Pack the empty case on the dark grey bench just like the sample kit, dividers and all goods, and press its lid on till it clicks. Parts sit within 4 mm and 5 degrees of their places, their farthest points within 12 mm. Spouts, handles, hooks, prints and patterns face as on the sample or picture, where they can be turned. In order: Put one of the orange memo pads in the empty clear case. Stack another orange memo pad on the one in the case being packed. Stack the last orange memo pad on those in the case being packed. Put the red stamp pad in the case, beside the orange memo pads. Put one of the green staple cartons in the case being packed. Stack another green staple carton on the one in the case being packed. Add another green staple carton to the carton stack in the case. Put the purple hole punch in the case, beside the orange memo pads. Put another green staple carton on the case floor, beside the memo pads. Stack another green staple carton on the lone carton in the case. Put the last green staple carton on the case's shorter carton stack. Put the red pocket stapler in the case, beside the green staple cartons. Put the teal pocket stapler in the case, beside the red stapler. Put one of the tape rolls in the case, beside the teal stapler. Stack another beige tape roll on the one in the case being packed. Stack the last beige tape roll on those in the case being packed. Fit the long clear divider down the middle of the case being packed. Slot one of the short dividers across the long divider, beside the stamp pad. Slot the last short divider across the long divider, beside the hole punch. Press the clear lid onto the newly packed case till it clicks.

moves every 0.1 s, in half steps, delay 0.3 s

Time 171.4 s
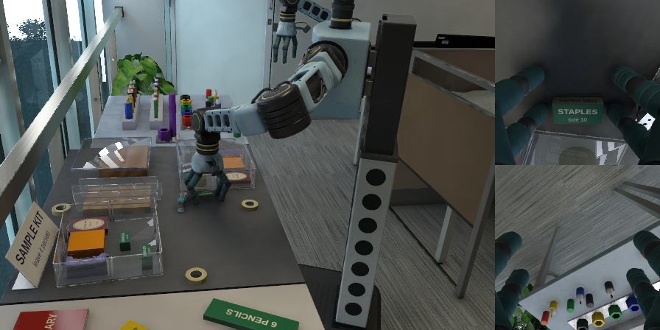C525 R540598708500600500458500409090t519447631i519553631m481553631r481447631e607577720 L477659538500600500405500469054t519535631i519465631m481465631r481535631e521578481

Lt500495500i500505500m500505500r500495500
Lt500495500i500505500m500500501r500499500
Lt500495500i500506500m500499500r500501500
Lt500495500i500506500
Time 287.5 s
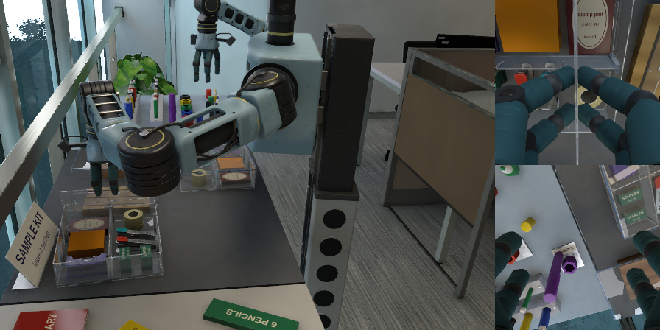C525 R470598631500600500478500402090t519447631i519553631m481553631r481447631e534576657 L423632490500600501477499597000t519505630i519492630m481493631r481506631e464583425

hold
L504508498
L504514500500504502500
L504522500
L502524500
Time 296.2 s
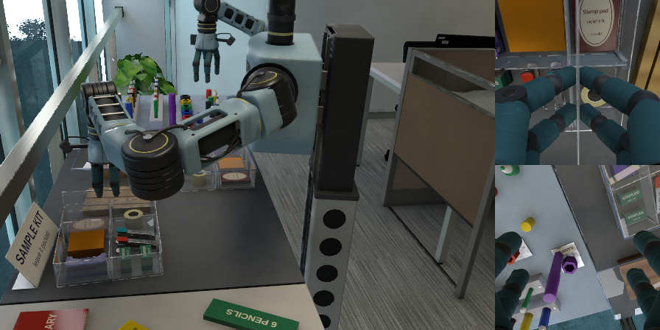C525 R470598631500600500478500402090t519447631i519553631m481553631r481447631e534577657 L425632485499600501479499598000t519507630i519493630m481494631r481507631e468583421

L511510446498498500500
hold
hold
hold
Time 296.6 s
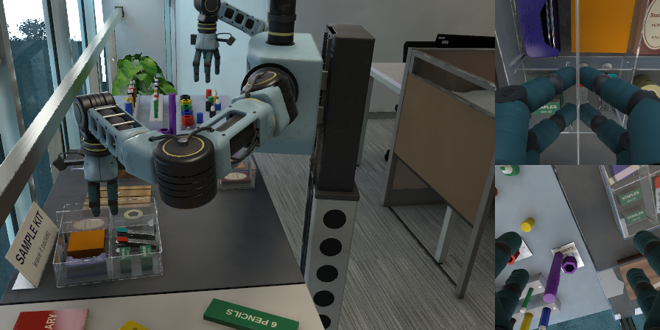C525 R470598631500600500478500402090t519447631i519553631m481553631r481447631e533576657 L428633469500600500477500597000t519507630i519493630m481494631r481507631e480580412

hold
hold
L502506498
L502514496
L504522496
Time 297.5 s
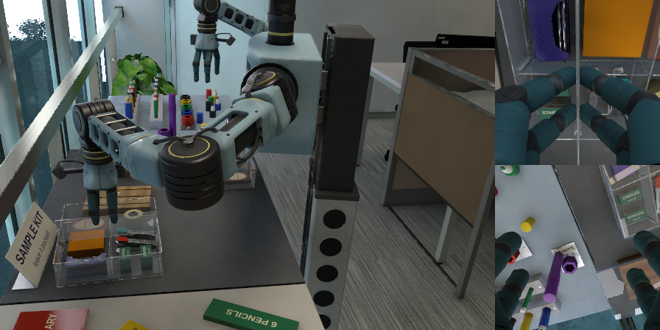C525 R470598631500600500478500402090t519447631i519553631m481553631r481447631e533576657 L428636467500600500476500597000t519507630i519493630m481494631r481507631e481580412

L502546498
L502548498
L502546500
L502538500
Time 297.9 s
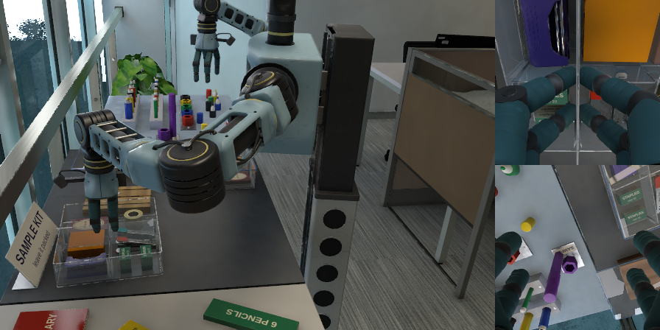C525 R470598631500600500478500402090t519447631i519553631m481553631r481447631e533576657 L428642467500600500476500597000t519507630i519493630m481494631r481507631e481582412

L502528500
L502518498
hold
hold
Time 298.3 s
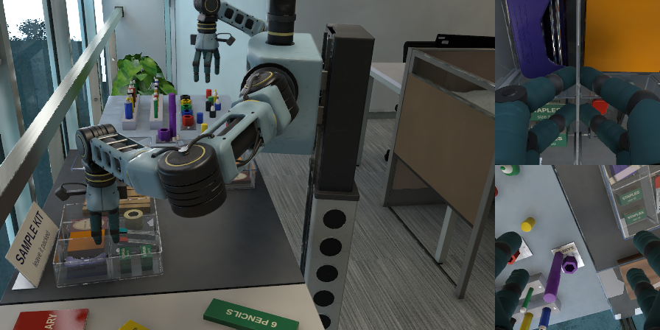C525 R470598631500600500478500402090t519447631i519553631m481553631r481447631e533576657 L428648467500600500477500597000t519507630i519493630m481494631r481507631e481584413

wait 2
Lt500495498i500507496m500508496r500492496
Lt500499500i500499500m500499500r500499500
Lt500502500i500498500m500498500r500502500
Lt500504500i500496500m500496500r500504500
Lt500507500i500494500m500492500r500507500
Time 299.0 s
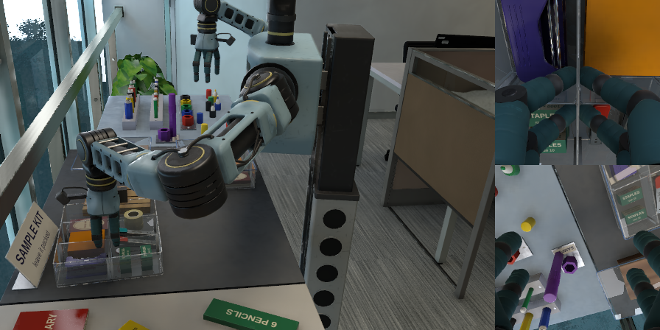C525 R470598631500600500478500402090t519447631i519553631m481553631r481447631e533576657 L428650467500600500476500597000t519508631i519492631m481493631r481508631e481584413

Lt500507500i500494500r500507500
Lt500504500m500495500r500504500
Lt500501500
hold
hold
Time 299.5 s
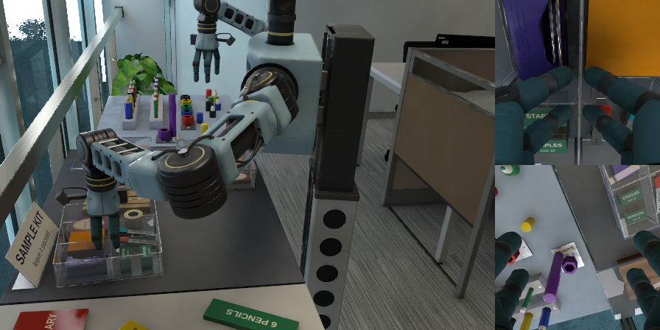C525 R470598631500600500478500402090t519447631i519553631m481553631r481447631e533576657 L428650467500600500476500597012t519515631i519487631m481486631r481515631e481584413

hold
R492506498498498500500t500506500i500494500m500494500r500505500 L502488500t500506500i500493501m500494500r500506500
R480514497t500512500i500488500m500488500r500511500 L502476500t500508500i500492501m500492500r500508500
R454528496494494500500t500512500i500488500m500488500r500511500 L502460502
R430540493490490500500t500512500i500488500m500488500r500511500 L500454506502502500500i500496500
R402556489486486499500t500512500i500488500m500488500r500511500 L497460520
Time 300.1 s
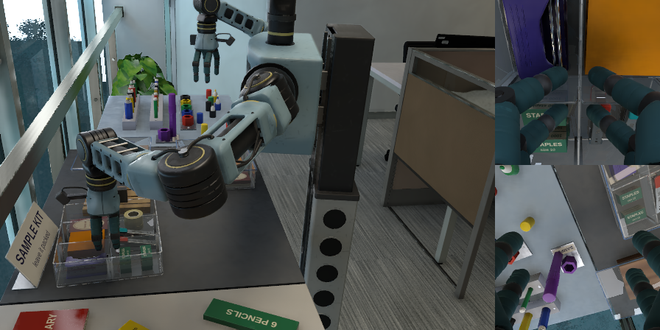C525 R469599631501600499478499402080t519452631i519549631m481549631r481451631e533576657 L428648467500600500476500597022t519520631i519481631m481481631r481519631e481584413

R382568488484482499500t500512500i500488500m500488500r500511500 L490474538504502500500e473494513
R370576488484482501500t500512500i500488500m500488500r500512500 L485488565506502500500e455506528
R364580487482480503500t500505500i500488500m500488500r500512500 L477494593510502500500
R364582487482482503500t500505500i500495500m500495500r500507500 L472498619512502503500
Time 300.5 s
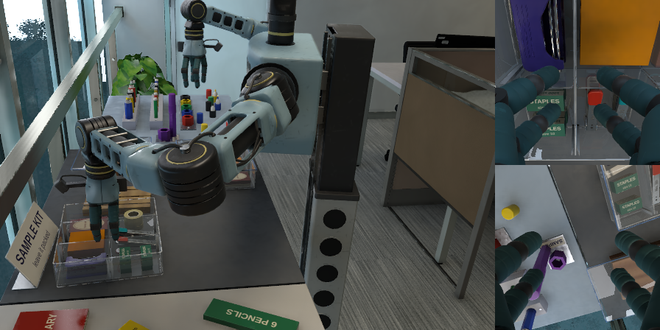C525 R456606629502600493485493401051t519468631i519535631m481535631r481464631e523572659 L428642469500600501477499597029t519523631i519477631m481477631r481523631e480583413

R365582485482482505500t500504500i500495500m500495500r500506500 L469498637514504503500
R365582485482482505500t500503499i500497499m500496499r500504499e379488470 L467500647516504503500
R365582485482482505500t500506499i500490498m500490498r500509498e376496460 L464500652518504503500
R363580485482482507500t500501500i500499500m500499500r500502500e372504448 L464500654518504503500
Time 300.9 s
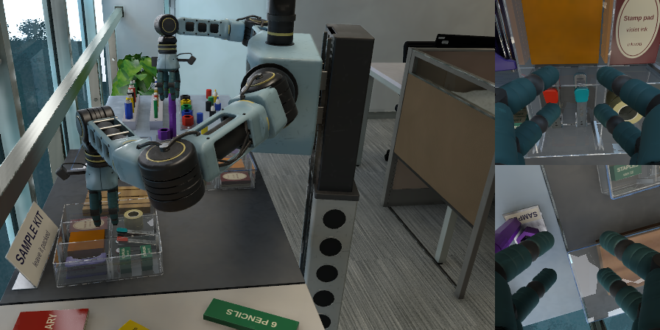C525 R434619627504598483495483402034t519475631i519526631m481526631r481474631e506568658 L423642486499600506478494597030t519523631i519477631m481477631r481523631e469586421

R367578485484482507500e369516433 L464500654518504505500
R375574486484484507500 L464500652516504505500
R391564487486486507500t500499500 L464500652518504505500
R416548490490488506500t500499500 L464498652518504505500
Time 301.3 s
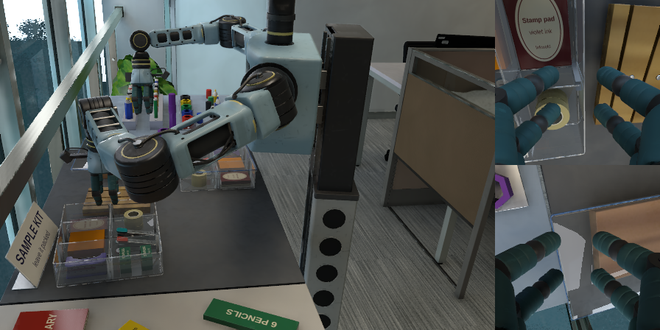C525 R413632625505596473505473404027t519478631i519521631m481521631r481478631e485568650 L417642510499599515481485597030t519523631i519477631m481477631r481523631e457590436

R442532491494492506500 L464498654518504505500
R468518492 L464498654518504505500
L467498651516504507500
L469498639516504507500
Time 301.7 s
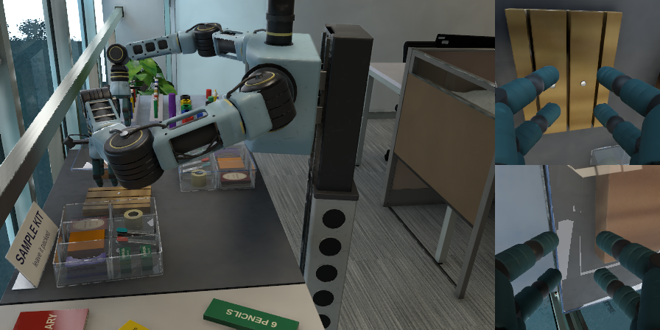C525 R398641624506594467512466407029t519477631i519523631m481523631r481477631e470573639 L411642535498597523483477596030t519523631i519477631m481477631r481523631e450592455

L472498621514502507500
R502498498 L479498591512502505500
L485498561
L492498532506500502500
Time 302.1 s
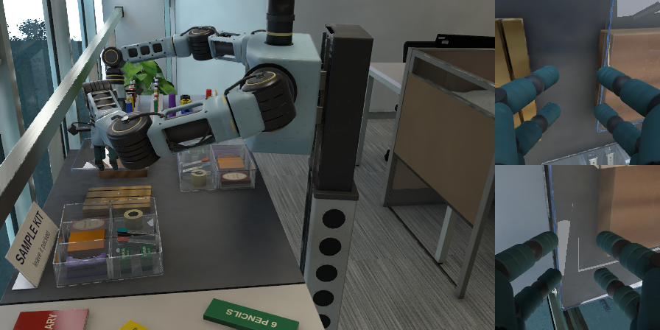C525 R396642623505594466513466407030t519477631i519523631m481523631r481477631e468574637 L406642558496595530486470594030t519523631i519477631m481477631r481523631e447592475

hold
hold
L502500500
hold
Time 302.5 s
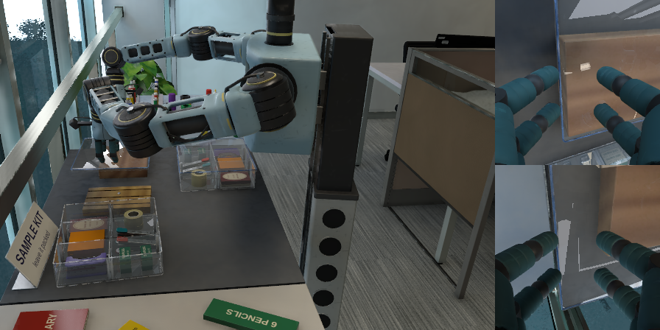C525 R396642623505594466513466407030t519477631i519523631m481523631r481477631e468574637 L404642566496594533487466593030t519523631i519477631m481477631r481523631e448591482

hold
R504512498 L500512498
R504526498 L500526498
R504544498 L500544498
R504552498 L500552498
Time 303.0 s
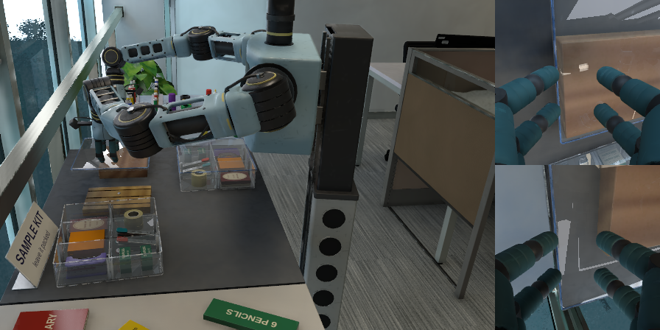C525 R396642623505594466513466407030t519477631i519523631m481523631r481477631e468574637 L404642566495594534487466593030t519523631i519477631m481477631r481523631e448591482

R504546496 L500546500
R504532492 L500532502500500502500
R505516488 L502516508
R507506486 L502506508
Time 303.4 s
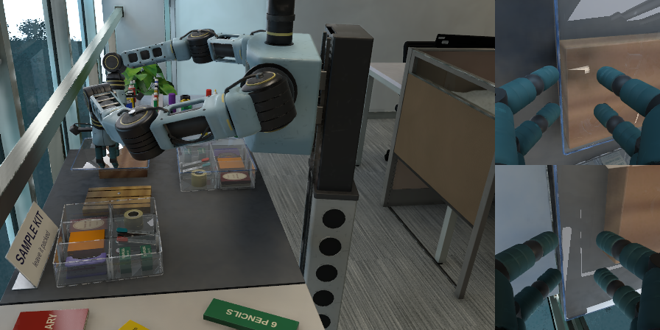C525 R396649623505594466513466407030t519477631i519523631m481523631r481477631e468578636 L404649566496594534487466593030t519523631i519477631m481477631r481523631e449594484

R505500488 L502502508
R504498492
hold
hold
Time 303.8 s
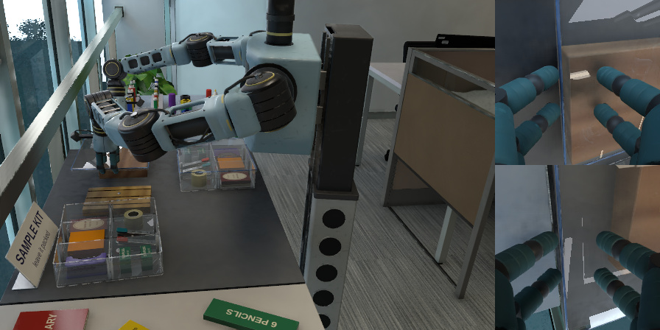C525 R396652622505594467513466407030t519477631i519523631m481523631r481477631e468579636 L403652567495594534487466593030t519523631i519477631m481476631r481523631e449594486

Lm500502499
R502498496498500500500t500502500r500502499
Lm500503499
Li500502499
Rr500503499 Li500503499m500503500
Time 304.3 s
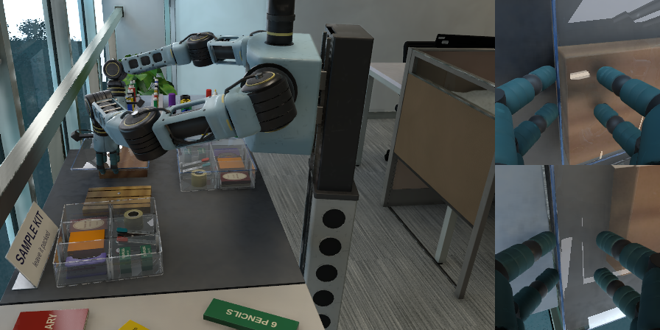C525 R396652622505594467513466407031t519476631i519523631m481523631r481476631e468579636 L403652568495594533487466593031t519523631i519476631m481475631r481523631e450594486

Rt500502500 L502496498
R502488496 L502488498m500504500
R502476496t500503500 L502476500i500503500
R504458496r500503500 L504458500
R504444494t500503499e502470506 L504444498m500504499
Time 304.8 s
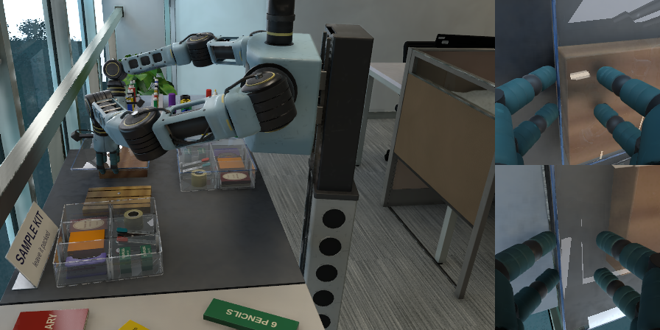C525 R396652622505594466513466407030t519476631i519523631m481523631r481476631e468579636 L403652568495594533487466593031t519523631i519476631m481476631r481523631e449594486

R507434486 L506434490i500504500
R507434476r500504500 L507436480m500505499
R512450455 L514452459
R515468433500498500500r500504499 L519468437m500505499
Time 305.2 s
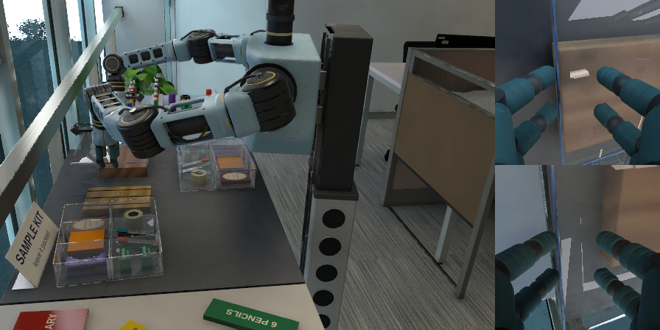C525 R396645622505594466513466407030t519477631i519523631m481523631r481476631e469575638 L403645568495594534487466593031t519523631i519476631m481476631r481523631e448591484

R521484409 L524484415502498500500i500505499
R525492391 L529492397m500505499
R528494381500496500500r500504499 L532496387500496498500i500505498
R528496377t500503499e489492489 L534498384
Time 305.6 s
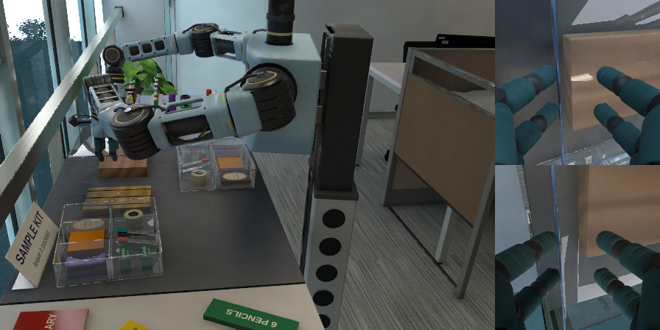C525 R398639614505594467514466407030t519477631i519523631m481523631r481476631e471572639 L406639560494594534487466593031t519523631i519476632m481476631r481523631e447591474

R528496377498496500500e483492483 L534498384500498498500
R528498377e479494479 L534498384500498498500m500506499
R530498377e475496475 L534500384
R530498377498496500500e472498467 L534500384500498500500m500506498
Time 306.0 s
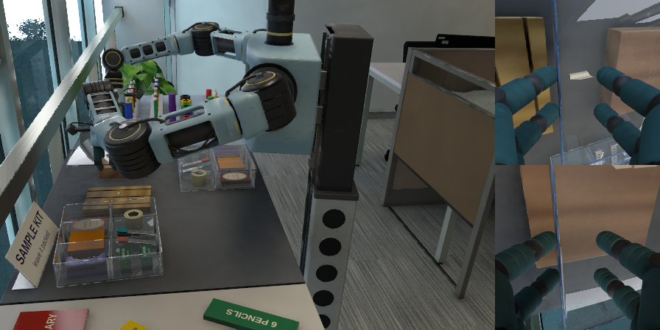C525 R401639596505594467515467407030t519477631i519523631m481523631r481476631e470571639 L410639542494594534485466593030t519523631i519477631m481476631r481523631e450592456

R530498377r500505499e468498462 L534498384500498500500
R528498377e464498456 L534500384
R528498377498498500500e466496454 L534498384500496498500
R528498377498496500500e465494448 L534498384m500505499
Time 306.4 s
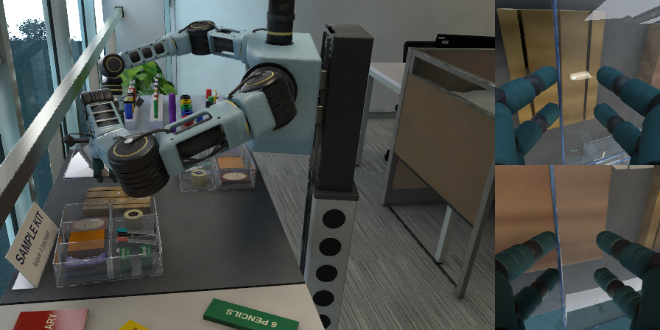C525 R405639577506594467517467407030t519477631i519523631m481523631r481476631e466570635 L415639524493594534484466592030t519523631i519477631m481477631r481523631e457592439

R530498377t500504500 L534498384
R530498377 L534498386500498500500
R528498377498498500500 L534498386500498500500i500504500
R530498377498496500500 L534500386
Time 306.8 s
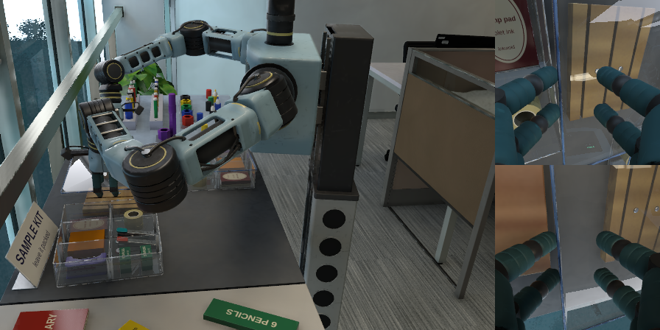C525 R409639559506594467518466408030t519477631i519523631m481523631r481477631e461569628 L419639505493594534482466592030t519523631i519477631m481477631r481523631e468590424

R530498377e466500422 L534500386500498500500m500505499
R530498379e468500418 L534498386500498500500
R528498379498498500500r500505498e472498415 L534498388500496498500i500505499m500505499
R528498379498496500500t500503499 L534498388
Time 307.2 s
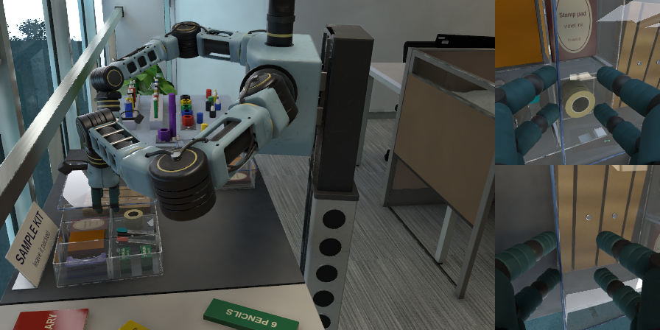C525 R413638540507594467519466408030t519477631i519523631m481523631r481477631e455569617 L424639487492594534481465592030t519523631i519477631m481477631r481523631e481585413

R528498379 L534498388
R528498381 L531498389500498500500
R527500393498498502500 L529498399
R524502409 L526502415500498500500
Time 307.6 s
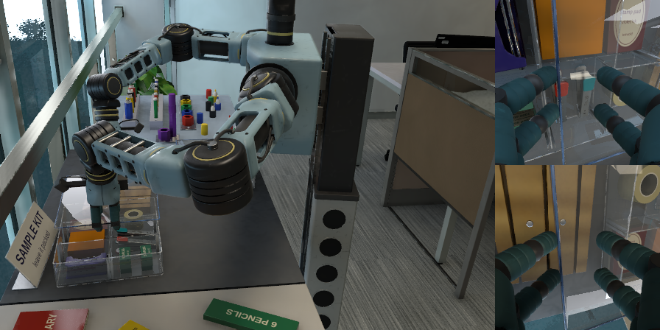C525 R417638522508594467521466408030t519477631i519523631m481523631r481477631e451569604 L429639468492594534479465591030t519523631i519477631m481477631r481523631e495576406

R517510435r500504500e497506442 L519510443
R512518459 L512518467
L507516486
R504510490 L504508496
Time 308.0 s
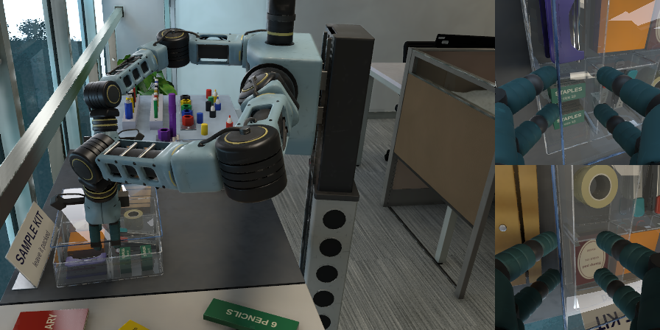C525 R420639507508594468522466408029t519477631i519523631m481523631r481477631e450571592 L433640454492594534478465591030t519523631i519477631m481477631r481523631e505570404

Rr500505499
Li500506498
hold
Lm500506499
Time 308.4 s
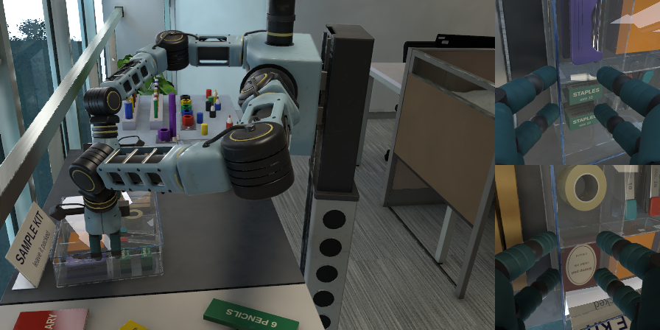C525 R420641504508594467522466408030t519477631i519523631m481523631r481477631e450571589 L433642451492594533478466591030t519523631i519477631m481477631r481523631e506570404

L502500506
R502504500 L500504508i500505499m500505499
R502510502 L500510508
R502514502 L500514508
R502514500 L500516508
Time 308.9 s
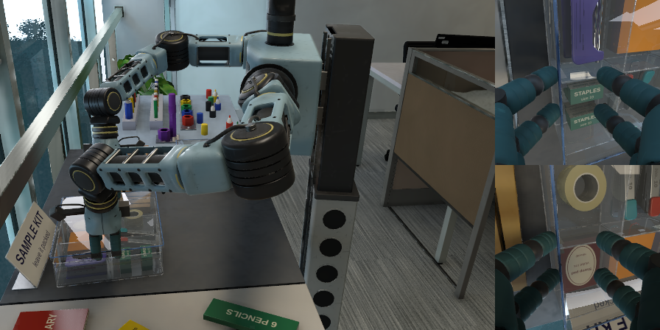C525 R420641504508594467522466408030t519477631i519523631m481523631r481477631e450571589 L433642451492594533478466591029t519523631i519477631m481477631r481523631e506570404

R502514500 L500514506
R502512498 L502512506
R502508498 L502508504i500504499
Rt499504499
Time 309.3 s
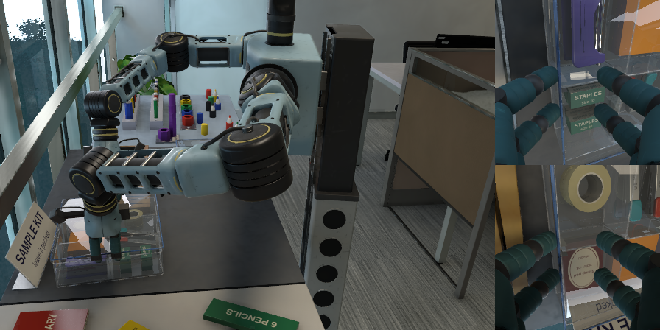C525 R420644505508594467522466408030t519477631i519523631m481523631r481477631e450573589 L433644451492594533478466591030t519523631i519477631m481477631r481523631e505571404

Rr500505498
hold
Rt500503499 L502498506
Lm500504499
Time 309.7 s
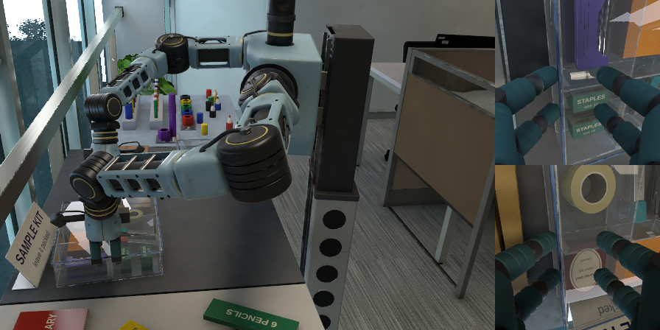C525 R420645505508594467522466408030t518477631i519523631m481523631r481477631e450573589 L433646451492594533478466591030t519523631i519477631m481477631r481523631e505571404

R504500498
R504502498r500504499 L502502506
R504506498r500504500 L502506506
R504510500t501503500 L502510506i500504500
R502512500 L502514506
R502514500 L502516506
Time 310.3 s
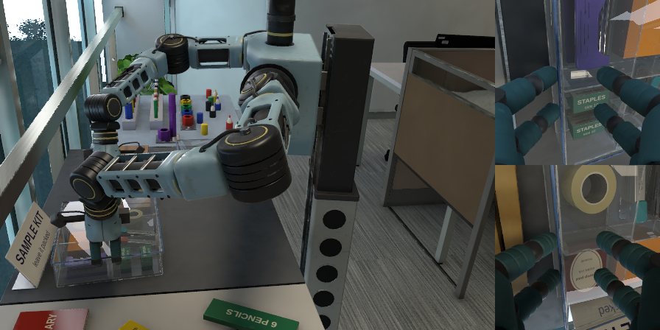C525 R420645505508594467522466408029t518477631i519523631m481523631r481477630e450574589 L433646451492594533478466591030t519523631i519477631m481477631r481523631e505571404

R502516498t500502500 L502518506m500503500
R502518498i500499500 L502518506
R502516496t500501500m500499500r500502500
L500516506i500503500r500499501
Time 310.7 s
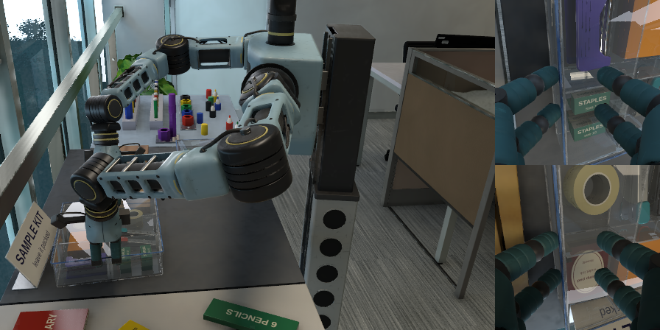C525 R420646505507594467522466409029t519478631i519524631m481524631r481478631e450574589 L433646451491594534478465591030t519523631i519478631m481478631r481524631e504571404

Lt500499501i500502500m500502500
Rt500501500m500498500
Rt500501500i500498501r500501500 Lr500498501
Rt500498500i500500501m500501500r500499500 Lt500501500i500500499m500500501r500501500
